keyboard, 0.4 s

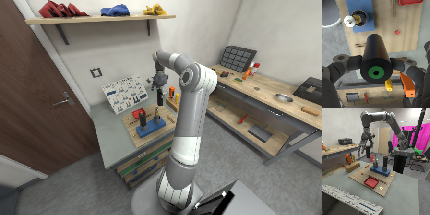R -9 507 710, -1 100 0, -41 0 91, 42, tips 0 -34 159, 30 98 176, 0 31 161, -30 98 176. Camera 1657, 0 68 74, 100 0 0

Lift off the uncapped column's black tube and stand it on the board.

> d15 f82 w45 i1 x15
